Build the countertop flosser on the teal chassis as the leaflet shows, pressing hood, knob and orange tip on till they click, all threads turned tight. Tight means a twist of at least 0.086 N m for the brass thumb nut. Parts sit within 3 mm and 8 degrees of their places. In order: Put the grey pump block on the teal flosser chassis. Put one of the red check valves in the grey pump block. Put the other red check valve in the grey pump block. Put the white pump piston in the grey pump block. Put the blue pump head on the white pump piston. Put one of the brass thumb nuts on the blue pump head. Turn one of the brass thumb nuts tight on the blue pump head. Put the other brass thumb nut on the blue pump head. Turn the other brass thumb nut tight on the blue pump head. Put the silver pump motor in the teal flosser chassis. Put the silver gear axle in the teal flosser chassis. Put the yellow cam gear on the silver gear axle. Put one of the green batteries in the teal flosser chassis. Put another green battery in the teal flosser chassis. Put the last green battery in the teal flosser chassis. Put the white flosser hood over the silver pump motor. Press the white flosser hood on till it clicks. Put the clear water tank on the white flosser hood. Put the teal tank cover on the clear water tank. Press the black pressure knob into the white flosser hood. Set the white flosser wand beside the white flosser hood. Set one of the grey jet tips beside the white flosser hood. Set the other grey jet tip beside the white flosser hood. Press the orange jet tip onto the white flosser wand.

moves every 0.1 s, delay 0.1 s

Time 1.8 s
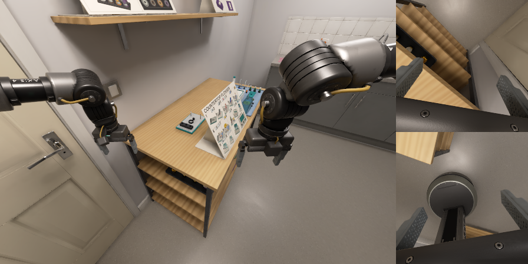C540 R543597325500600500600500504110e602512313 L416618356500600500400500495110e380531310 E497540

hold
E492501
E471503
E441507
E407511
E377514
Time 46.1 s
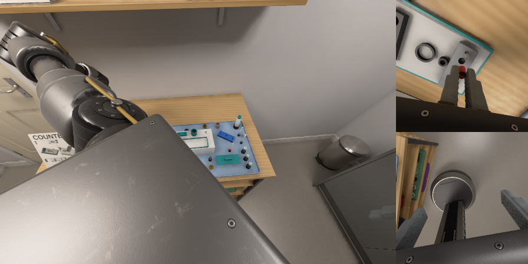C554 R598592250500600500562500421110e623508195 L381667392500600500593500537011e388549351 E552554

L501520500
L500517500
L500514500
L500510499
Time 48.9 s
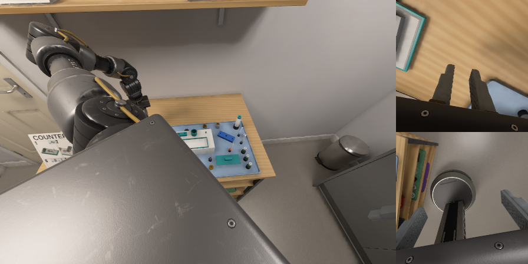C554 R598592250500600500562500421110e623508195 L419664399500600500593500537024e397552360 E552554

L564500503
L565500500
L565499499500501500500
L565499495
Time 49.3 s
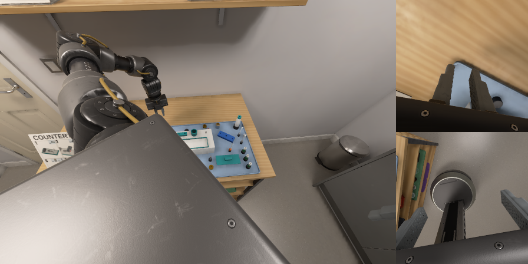C554 R598592250500600500562500421110e623508195 L444664401500600500593500537024e407559367 E552554

L565499493
L564500490e539513518
L563500488e544512518
L562499486e545510516
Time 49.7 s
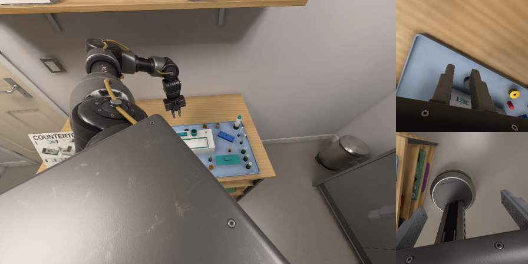C554 R598592250500600500562500421110e623508195 L468664398500600500593500536024e421565375 E552554

L562499485e547511514
L562500485
L562501485500501500500
L558504486
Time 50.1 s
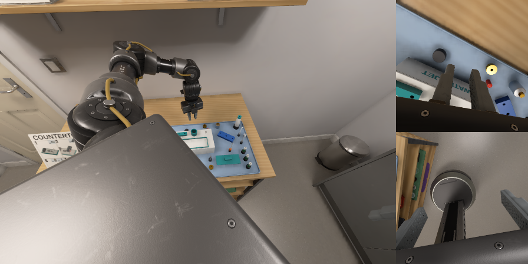C554 R598592250500600500562500421110e623508195 L492663393500600500593500536024e438569380 E552554

L551507487
L535511491
L518513495
L505510498
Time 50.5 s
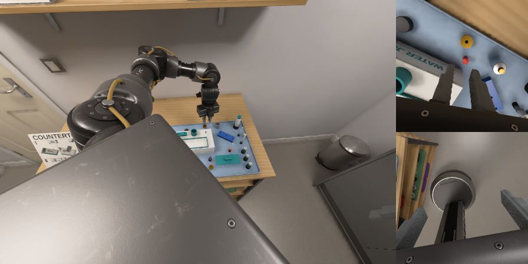C554 R598592250500600500562500421110e622508195 L511666388499600500594500535024e456574382 E552554

L500504499500500499500
hold
hold
hold
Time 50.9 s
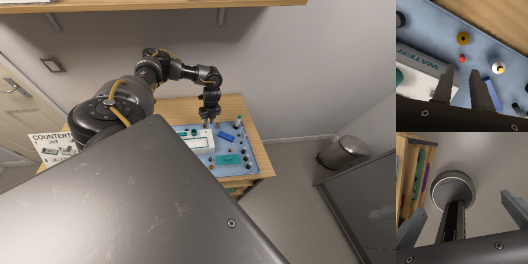C554 R599592250500600500562500421110e623508195 L512668388500600500594500535024e458575381 E552554

L501508500
L501517500
L500529500
L500533500
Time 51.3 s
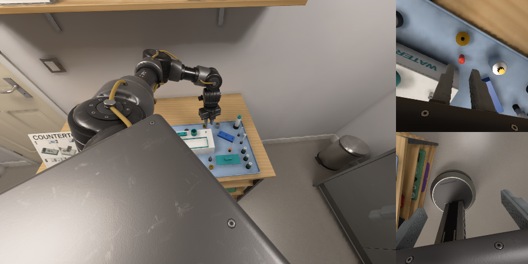C554 R598592250500600500562500421110e623508195 L512671388500600500594500535024e458577381 E552554

L500529500
L501519500
L500509500
hold
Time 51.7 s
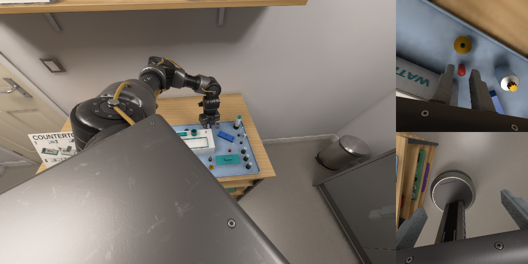C554 R598592250500600500562500421110e623508195 L513682388500600500594500535024e460582379 E552554

hold
L500500500500500500484
hold
hold
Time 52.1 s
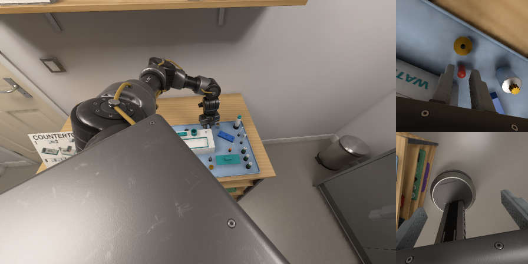C554 R599592250500600500562500421110e623508195 L513682388500600500594500535023e460583379 E552554

hold
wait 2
L499490500
L497480500
L491472501
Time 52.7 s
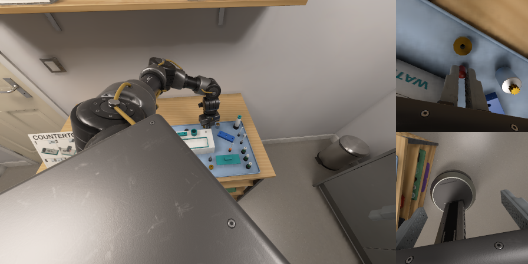C554 R598592250500600500562500421110e623508195 L513682388500600500594500535011e460583379 E552554

L483471502
L471475505
L461480507e463480501
L450487508
